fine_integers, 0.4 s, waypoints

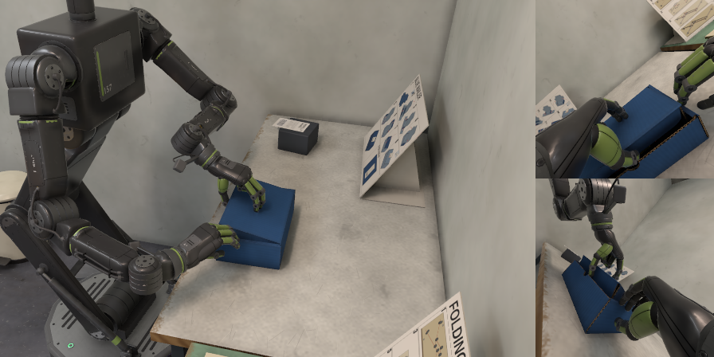R 484 -216 848, 38 66 -64, 30 57 76, 21, tips 15 29 125, 22 66 126, 4 64 126, -12 65 121, -28 67 109. L 481 -78 873, 29 -1 -96, -96 -2 -29, 61, tips 15 -11 125, 23 -85 125, 6 -88 125, -10 -41 60, -22 -41 54. Base. Camera 849 -1096 1614, -25 82 -52, 95 31 4
48363,-21561,84828,6503,25766,11877,2093,1515,2926,12453,2189,6642,12581,386,6395,12580,-1241,6483,12145,-2772,6669,10920,48098,-7760,87256,-20847,20545,-3216,6072,1503,-1069,12472,2331,-8498,12535,608,-8784,12545,-953,-4145,5958,-2152,-4053,5408,0,0,0

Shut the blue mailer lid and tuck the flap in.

48194,-21540,83862,6548,25983,11576,607,1532,2936,12453,2009,4389,11771,389,6390,12583,-1243,6478,12148,-2779,6687,10917,46729,-7520,87227,-21634,21302,-1751,8222,1521,255,12449,2346,-9633,12534,635,-9655,12557,-1052,-4142,6159,-2115,-3854,5870,-7,-3,0
